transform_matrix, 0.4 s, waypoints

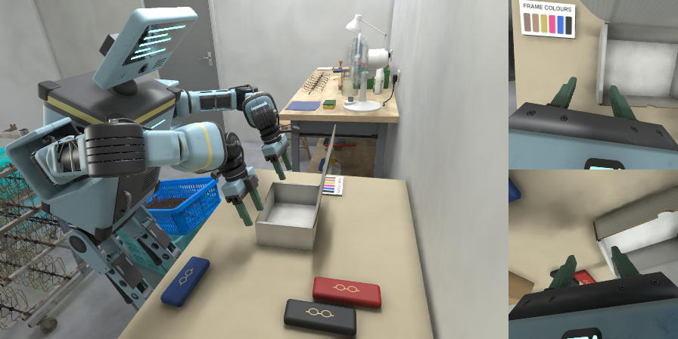R 509 -105 943, 32 -3 -95, 15 99 2, 65. L 546 166 940, 32 -1 -95, -15 -99 -4, 60. Base. Camera 756 -800 1452, -28 85 -45, 96 28 -8
right matrix: -0.936 0.151 0.319 0.509 0.148 0.988 -0.034 -0.105 -0.321 0.015 -0.947 0.943; gripper: 0.065
left matrix: 0.936 -0.151 0.317 0.546 -0.157 -0.988 -0.006 0.166 0.314 -0.045 -0.948 0.940; gripper: 0.060
base: 0.000 0.000 0.000

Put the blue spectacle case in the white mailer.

right matrix: -0.864 0.434 0.254 0.479 0.430 0.900 -0.074 -0.138 -0.261 0.045 -0.964 0.942; gripper: 0.070
left matrix: 0.861 -0.442 0.253 0.551 -0.448 -0.893 -0.038 0.202 0.242 -0.080 -0.967 0.947
